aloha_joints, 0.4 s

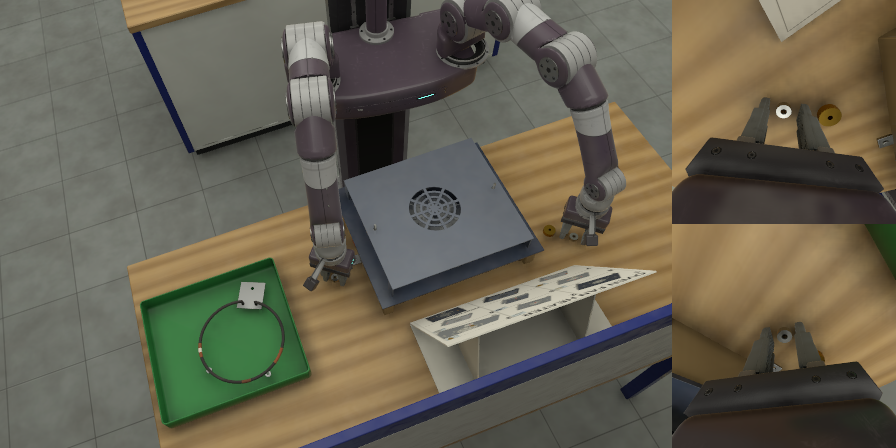R joints 8 47 25 82 0 26 -156, 485 -246 14, -1 0 -100, -52 -85 0, 32. L joints 19 55 23 65 0 37 126, 521 343 13, 0 0 -100, -58 -82 0, 40. Torso joints 741. Base. Camera 1088 -286 1277, -51 5 -86, 22 97 -7
[0.325, 0.963, 0.405, 1.126, 0.001, 0.648, 2.202, 0.42, 0.134, 0.821, 0.444, 1.424, -0.002, 0.457, -2.724, 0.34, 0.741, 0.000, 0.000, 0.000]

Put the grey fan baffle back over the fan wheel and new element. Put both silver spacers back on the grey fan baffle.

[0.325, 0.967, 0.403, 1.123, 0.001, 0.649, 2.203, 0.00, 0.133, 0.824, 0.445, 1.423, -0.003, 0.454, -2.722, 0.00, 0.741, 0.000, 0.000, 0.000]
